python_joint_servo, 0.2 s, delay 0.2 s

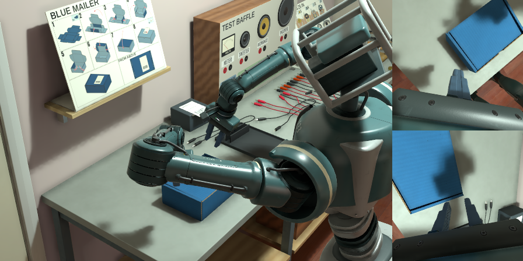R joints 111 31 -121 103 84 -60 -17, 517 -128 952, 33 0 -94, 94 2 33, 30. L joints 115 46 -125 114 99 -47 13, 453 137 960, 19 -31 -93, -76 -64 6, 0. Torso joints 397. Base. Camera -376 1104 1858, 53 -68 -50, -79 -61 -1
right.servo_j([1.931, 0.535, -2.112, 1.798, 1.465, -1.048, -0.302])
right.gripper.move(0.030)
left.servo_j([2.009, 0.796, -2.174, 1.992, 1.725, -0.828, 0.221])
left.gripper.move(0.000)
torso.move(0.397)
base.move(0.000, 0.000, 0.000)

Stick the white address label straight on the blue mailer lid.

right.servo_j([1.910, 0.739, -2.163, 1.797, 1.130, -0.908, -0.298])
left.servo_j([1.912, 0.611, -2.053, 1.724, 1.900, -1.012, -0.285])
